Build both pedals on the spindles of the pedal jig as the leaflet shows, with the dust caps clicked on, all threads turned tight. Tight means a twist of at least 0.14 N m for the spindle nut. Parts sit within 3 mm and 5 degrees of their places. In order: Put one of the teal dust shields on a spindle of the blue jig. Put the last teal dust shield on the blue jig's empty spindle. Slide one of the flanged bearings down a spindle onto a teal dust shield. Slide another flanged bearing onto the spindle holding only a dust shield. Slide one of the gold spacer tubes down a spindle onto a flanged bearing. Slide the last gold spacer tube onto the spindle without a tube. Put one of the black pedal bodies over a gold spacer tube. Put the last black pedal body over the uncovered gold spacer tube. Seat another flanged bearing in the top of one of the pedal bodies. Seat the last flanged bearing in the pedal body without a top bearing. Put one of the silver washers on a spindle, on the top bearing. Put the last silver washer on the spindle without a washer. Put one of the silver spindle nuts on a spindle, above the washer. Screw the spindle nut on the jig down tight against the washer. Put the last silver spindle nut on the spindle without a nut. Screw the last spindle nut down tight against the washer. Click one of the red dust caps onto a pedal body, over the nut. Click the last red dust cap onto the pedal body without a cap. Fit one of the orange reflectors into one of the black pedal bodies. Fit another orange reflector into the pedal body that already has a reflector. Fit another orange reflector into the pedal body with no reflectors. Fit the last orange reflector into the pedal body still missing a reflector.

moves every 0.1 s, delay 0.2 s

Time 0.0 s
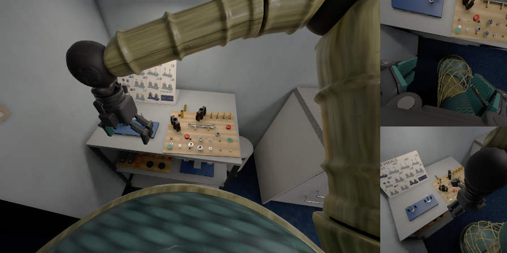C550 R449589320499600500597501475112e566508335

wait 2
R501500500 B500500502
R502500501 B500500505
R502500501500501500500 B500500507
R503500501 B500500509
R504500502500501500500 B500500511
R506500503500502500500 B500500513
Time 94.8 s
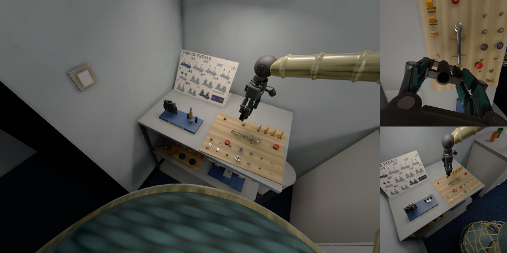C550 R574625391500600500429500430071e646530301

R451486505500467501500
R450486505499466500500
R450485505499466500500
R449485505500466501500
R449484505500466501500
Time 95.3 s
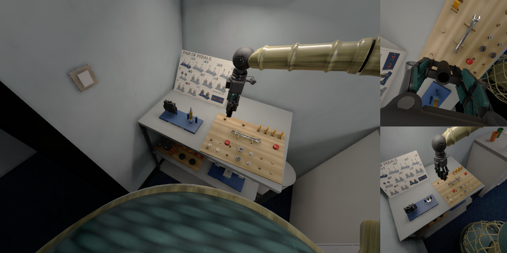C550 R550618393500600499484499401071e635530313

R450485504500466501500
R450485505500466501500
R450486505500466500500
R453486505500469500500
R458487504500472501500
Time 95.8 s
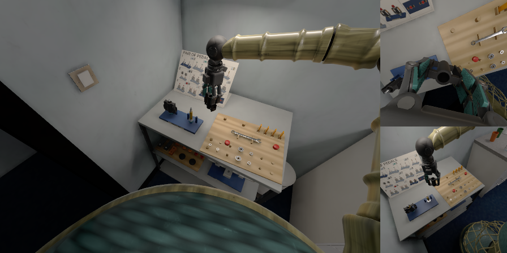C550 R522609396500600499548500412071e618529325

R468490503500476501500
R478494501500481500500
R486498501500486500500
R489501501501489501500
R489508501501493501500
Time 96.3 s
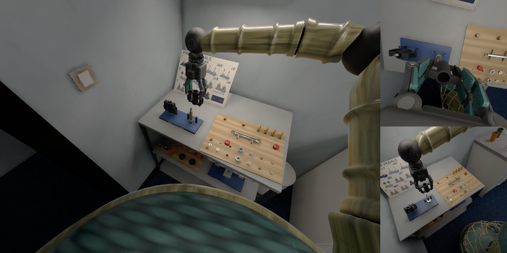C550 R504604398500600499582499443071e603530334

R489514501500498500500
R492515501
R497512500
R500506499
hold
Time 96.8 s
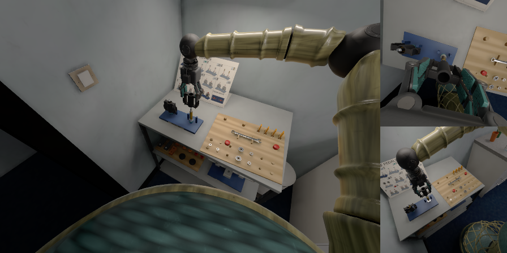C550 R499610399500600500586500450071e599533337

hold
hold
hold
hold
hold
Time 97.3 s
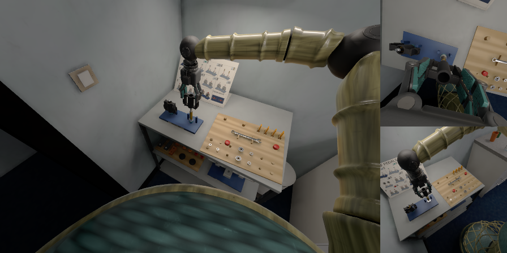C550 R499611399500600500586500450071e599534337

hold
R500505500
R500512500500499500500
R500518500
R500521500
R500518499
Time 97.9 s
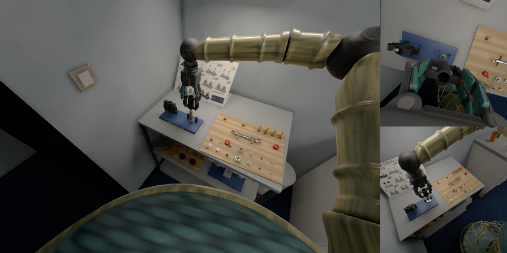C550 R499614399500600500587500450071e599535338

R500515499
R499518499
R499524499
R499524499
R499520499
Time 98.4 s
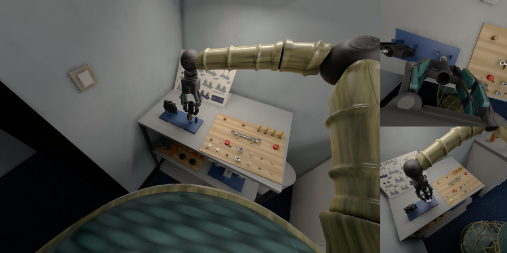C550 R499624399500600500587500450071e599541339

R500515499
R500512500
R500511500
R500509500
R500504500
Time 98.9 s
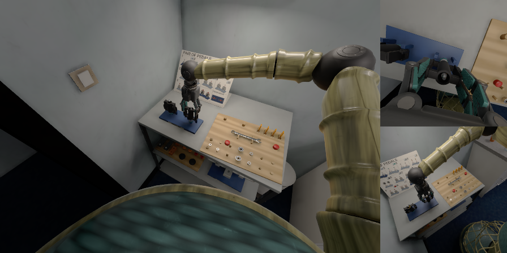C550 R499636399500600500587500450071e598547341

hold
hold
R499500499500500500510
hold
hold
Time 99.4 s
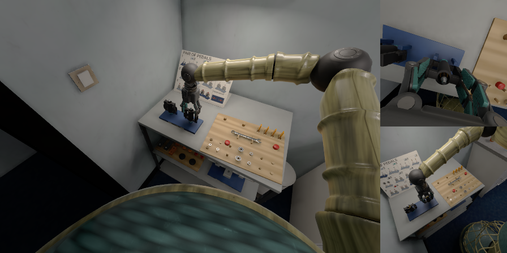C550 R499637399500600500587500450071e598547341

hold
hold
hold
R500494500
R500487500
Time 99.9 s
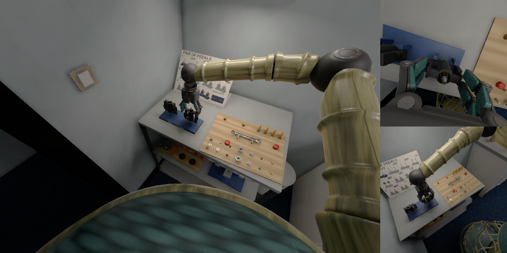C550 R499637399500600500587500450081e598547341

R501475500
R502467499e505487495
R506466495
R513472491499500500462
R522484486
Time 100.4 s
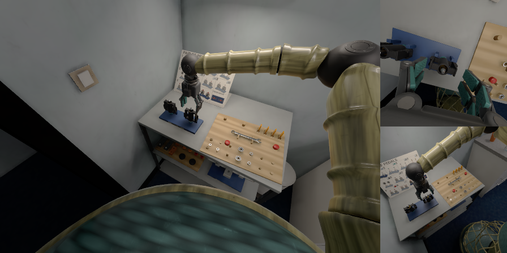C550 R500626398500600500587500450081e600542339

R530497480
R537508476
R541514473
R543518472
R542518472
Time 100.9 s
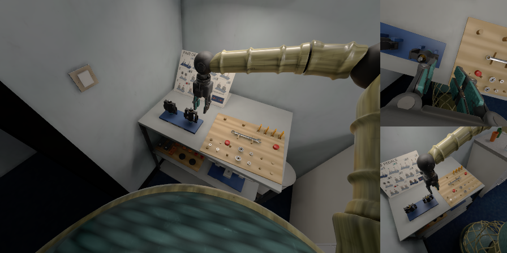C550 R515622388500600500587500450043e614538331

R542517472
R542517472
R542517472e537511470
R542518472
R542518472
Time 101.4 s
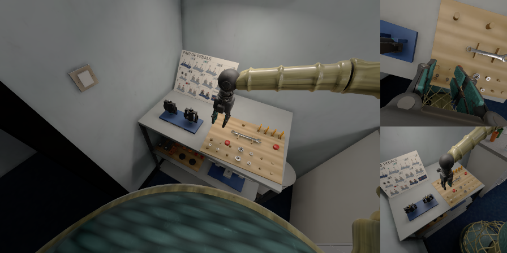C550 R538632372500600500587500450043e636541316

R542517472
R540516473500501500500
R537518476e527512466
R528522482e519514476
R517525488e510514488
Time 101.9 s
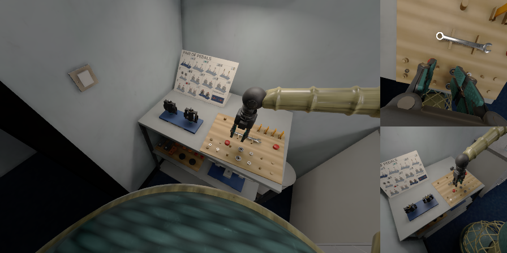C550 R561642357499600501586501450043e655546297

R507521495e504511497
R502514498e501508501
R500506500
R499502500
R499500500
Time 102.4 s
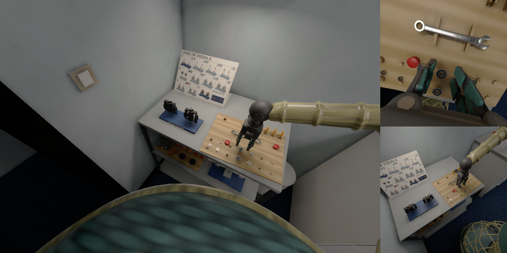C550 R568653352500600500586500450043e661553289

hold
hold
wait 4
R499503500
R499507501
R499512501
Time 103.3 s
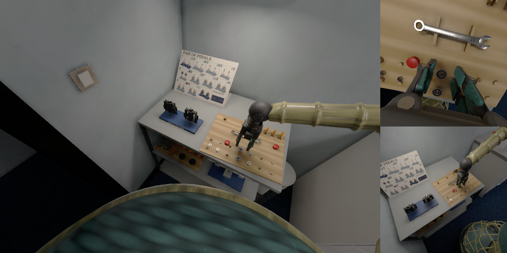C550 R568653352500600500586500450043e661554290

R499514500
R500512499
R500508500
hold
hold
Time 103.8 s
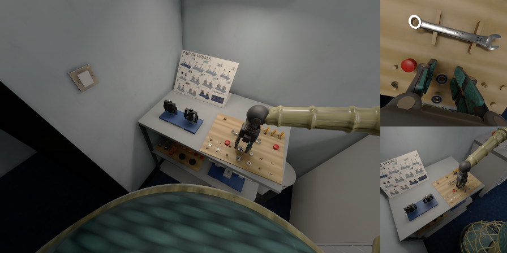C550 R568659352500600500586500450043e660556292

hold
R500500500500500500474
hold
hold
hold
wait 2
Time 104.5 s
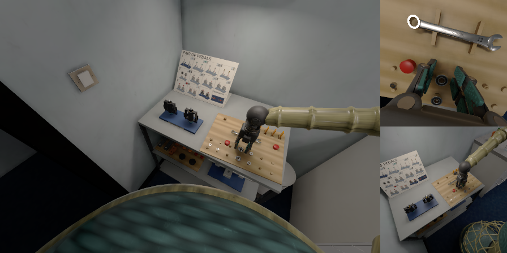C550 R568660353500600500586500450043e660557292

hold
hold
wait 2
R499494499
R499486500
R498474501
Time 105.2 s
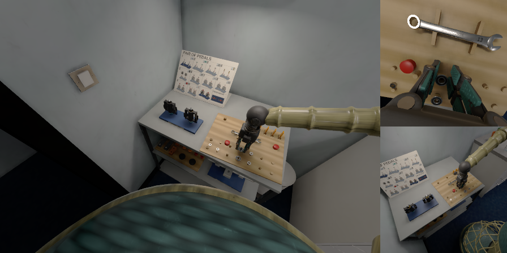C550 R568660353500600500586500450028e660557292

R496465502e499484496
R489461508e493483504
R479463514e486483515
R468471522e477484528
R460479527e469487537
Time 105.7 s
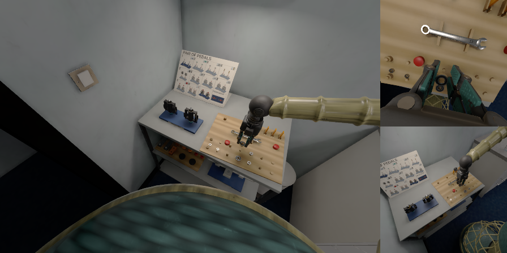C550 R565644354499600500586501450028e659549291

R456484529e464490540
R456487530e464493538
R456487530e464494535
R455487530e463494533
R455487530e460495532
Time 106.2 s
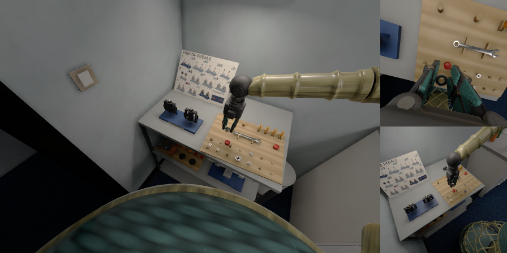C550 R545633369500600499586500450028e643542310

R455487530e458496531
R456487529
R456488529
R456488530
R456487530
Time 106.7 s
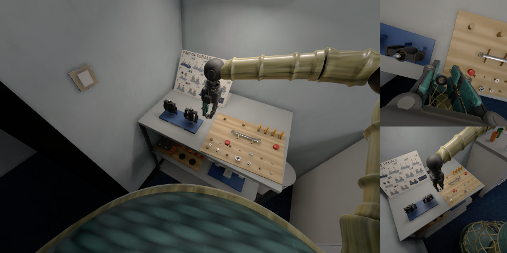C550 R520625386500600499586500450028e620539327

R456487530
R456488530
R456488530
R456487530
R457487530
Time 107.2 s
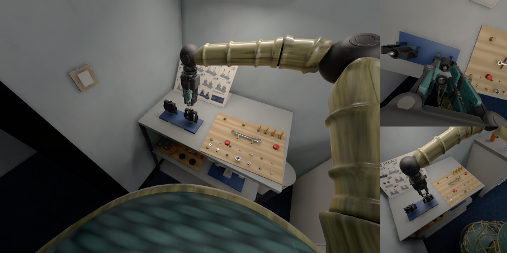C550 R496618403500600499586500450028e595539340

R458488528
R465493523
R474501518
R485513512
R493523507
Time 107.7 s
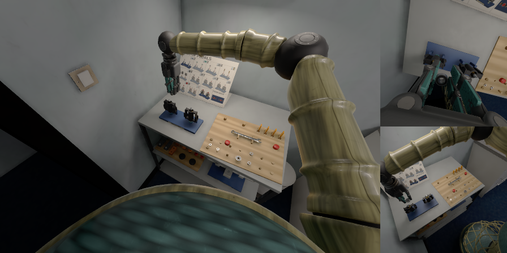C550 R473612418500600499586500450028e569541347

R498522503
R500515500
R500507499
hold
hold
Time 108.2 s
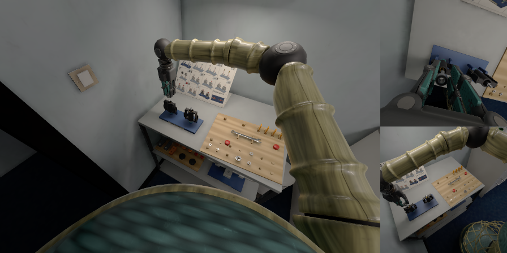C550 R469621421500600500586500450028e562547349

R501500500
hold
hold
hold
R499503500
R499507499
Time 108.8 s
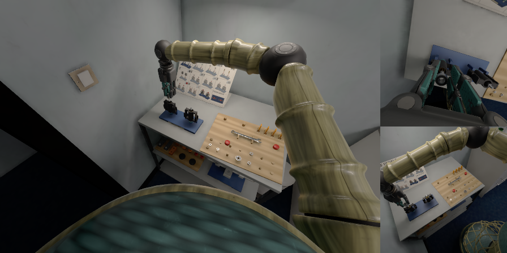C550 R469622422500600500586500450028e563547349

R500509499
R500509500
R500510500
R500510500
R500509500
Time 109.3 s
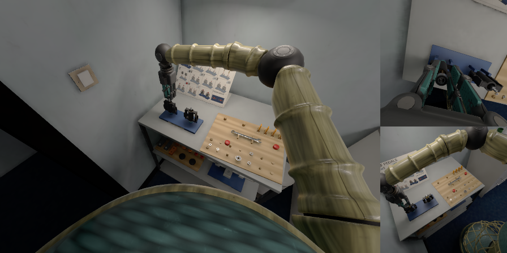C550 R469626421500600500586500450028e562549350

R499509499
R499508499
R499505500
R499502500
hold
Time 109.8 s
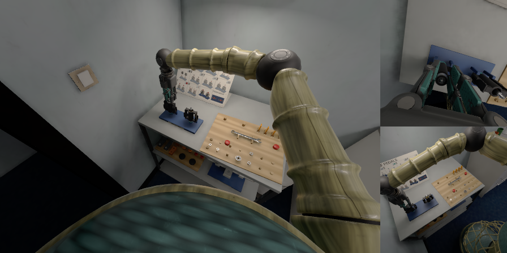C550 R469631421500600500586500450028e562551350

hold
R499500499500500500510
hold
hold
hold
hold
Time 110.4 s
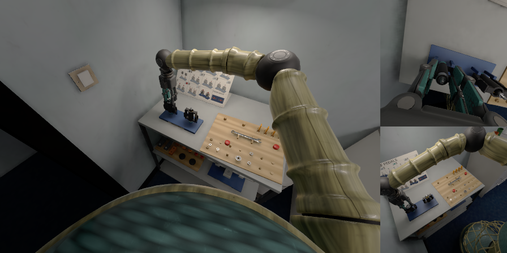C550 R469632421500600500587500450038e562552350

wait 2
R500494500
R501488500
R501477499
R503469497
R509469492
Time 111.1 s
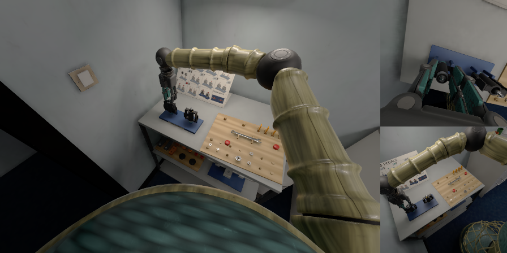C550 R469628421500600500586500450038e563549350

R516476487500500500505
R525487479
R532498473
R537506469
R538509466
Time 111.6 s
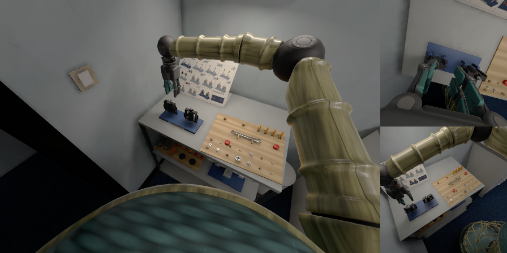C550 R477616414500600501586501450043e578540345

R539510465
R539511466
R539511466
R539511466
R539511466
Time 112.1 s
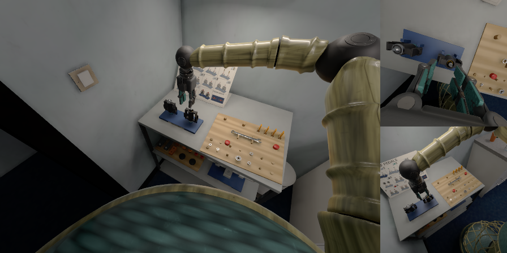C550 R496620397499600501586501450043e598538339

R539512466
R540512465
R539511466
R539510466
R539510466
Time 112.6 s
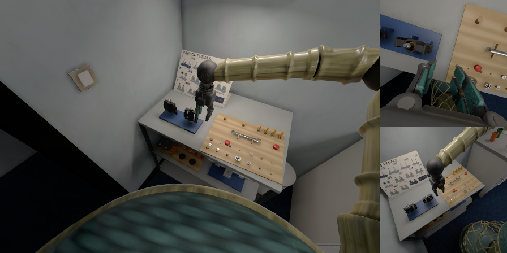C550 R517626378499600501586501450043e621538326

R539511466e536505470
R539512465e536508468
R539511466e535509466
R538511466e534508464
R537510467e533508462
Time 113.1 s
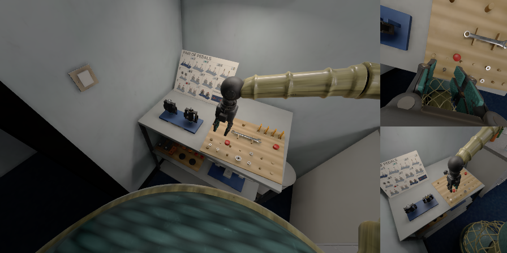C550 R539632359499600501586501450043e642540309

R535511469e531509462
R529515475
R520520482
R510527491
R503530496
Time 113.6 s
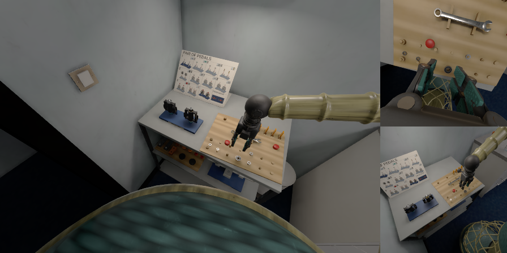C550 R558639342499600501586501450043e659545289

R500524499
R500515500
R500507500
hold
hold
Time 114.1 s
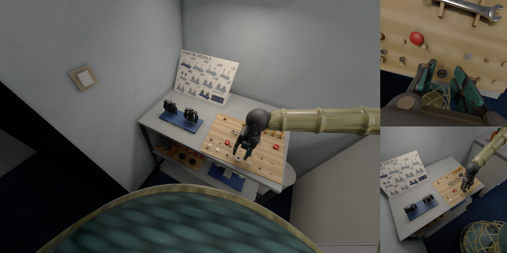C550 R561652339500600500586500450043e661551289

hold
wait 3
R499503500
R499508500e500507502
R500512500e499510503
R500514500e498509504
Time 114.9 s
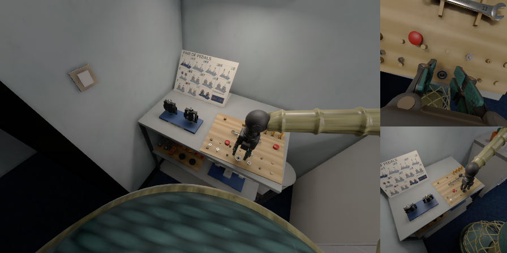C550 R561653339500600500586500450043e661552290

R500511500e500506502
R499508500
hold
R500501499
hold
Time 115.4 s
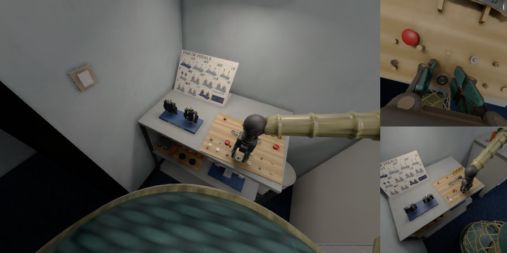C550 R561659339500600500586500450043e660556292

hold
R500500500500500500474
hold
hold
hold
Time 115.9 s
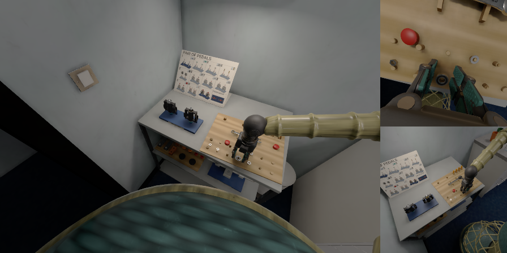C550 R561659339500600500586500450031e660556291

hold
hold
R499494500
R499487500
R499475501
R497465503
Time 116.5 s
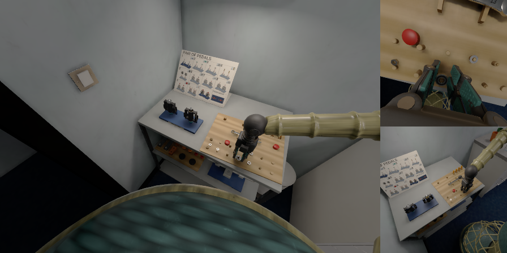C550 R561658339500600500586500450028e660555291

R490460510e495480502
R482461517e487481513
R474469527e477481526
R468476534e471485534
R464482537e468490537
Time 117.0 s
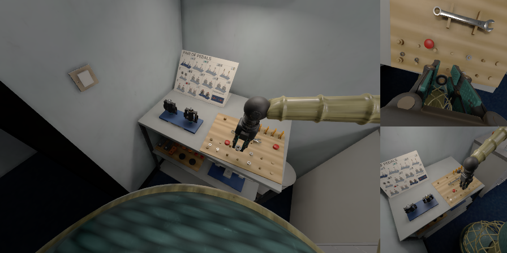C550 R555639345500600500586500450028e658545292

R463484537e466491536
R463484537e465492534
R463484537e465493532
R464485537e464494530
R464485537e463494528
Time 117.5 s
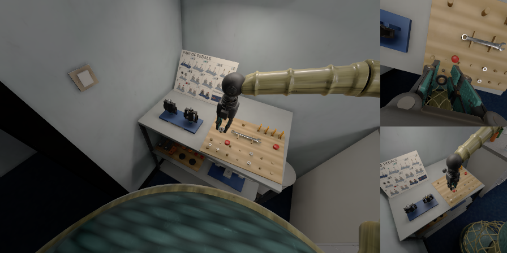C550 R536629365500600499586500450028e640539311

R463485537e463497527
R463484537
R464485537
R464485537
R468487533
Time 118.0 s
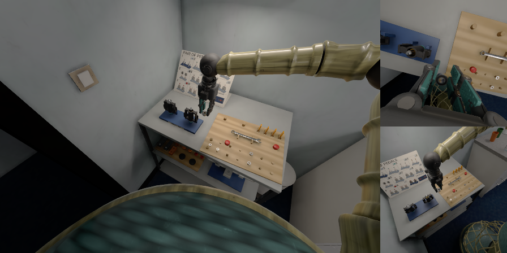C550 R516620386500600499586500450028e619536327

R473492528
R481502520
R488512512
R495516506
R499514501
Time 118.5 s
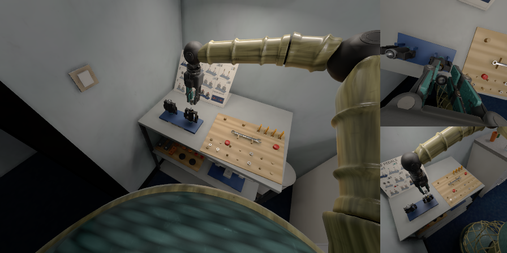C550 R502617401500600499586500450028e601537337

R500507500
hold
hold
hold
hold
hold
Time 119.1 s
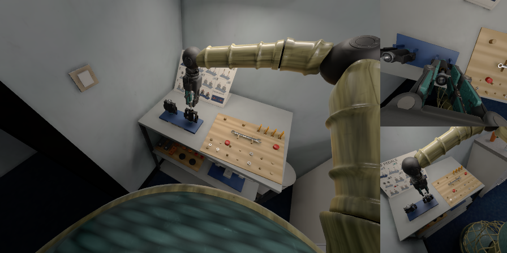C550 R501622402500600500586500450028e599540339

hold
R500503499
R500507499
R500510500
R499510500
R499510499
R499509499
